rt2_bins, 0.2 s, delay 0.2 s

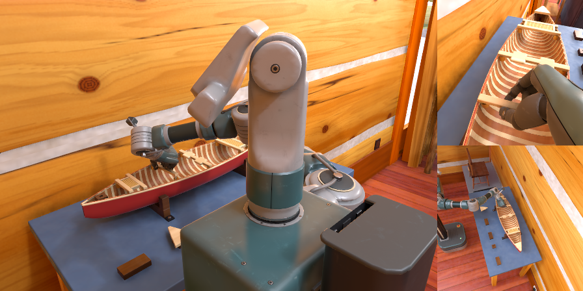R 735 -224 125, 53 -2 -85, -3 -100 0, 2, tips 17 35 124, 16 59 125, 7 45 63, -10 43 56, -22 41 51. Base. Camera -201 312 650, 70 -60 -40, -66 -75 -3

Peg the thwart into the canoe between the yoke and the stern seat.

0 128 128 130 128 128 128 255 128 128 128 128 128 128 128 128 128 128 128 128 128 128 128 128 128 128
